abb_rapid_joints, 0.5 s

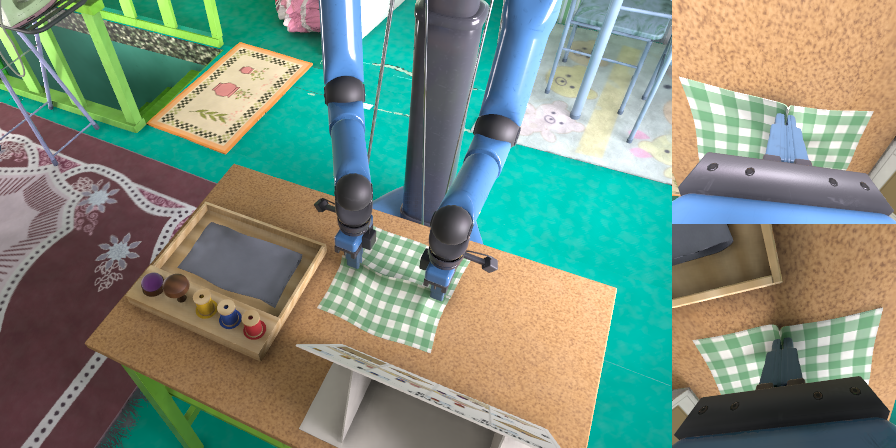R joints -28 20 78 -1 -96 -61, 505 10 27, 2 0 -100, -100 2 -2, 3. L joints -1 11 90 0 -100 -91, 510 211 28, 2 0 -100, 100 -2 2, 3. Torso joints 672. Base. Camera 1181 332 1056, -56 -30 -77, -43 90 -4
T_ROB_R: MoveAbsJ [-28.2,19.6,77.9,-0.5,-96.3,-60.6], vmax, fine, tool0;
T_ROB_R: g_MoveTo 2.9;
T_ROB_L: MoveAbsJ [-0.6,10.9,90.2,0.3,-99.7,-90.6], vmax, fine, tool0;
T_ROB_L: g_MoveTo 2.6;
Set_torso [671.8];
Set_base [0.0,0.0,0.0];

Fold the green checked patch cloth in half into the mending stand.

T_ROB_R: MoveAbsJ [-32.4,13.9,101.7,-9.8,-101.0,-59.6], vmax, fine, tool0;
T_ROB_R: g_MoveTo 5.7;
T_ROB_L: MoveAbsJ [-0.4,4.8,113.8,0.4,-101.3,-90.7], vmax, fine, tool0;
T_ROB_L: g_MoveTo 3.9;
Set_base [0.0,0.1,0.0];
